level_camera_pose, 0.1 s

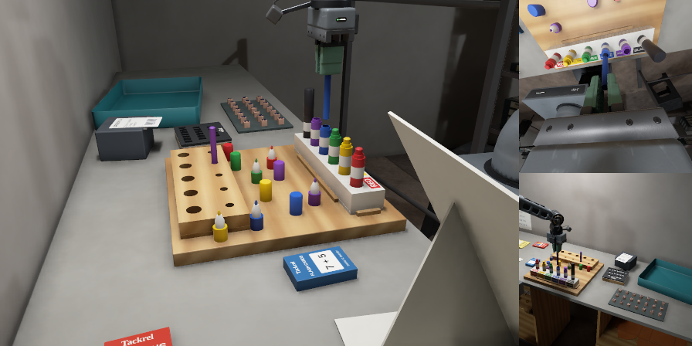R 124 150 791, 0 100 0, -23 0 97, 11. Base. Camera 386, -1 42 91, 100 2 0
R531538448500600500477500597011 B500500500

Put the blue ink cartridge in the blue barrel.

R531540448500600500477500597000
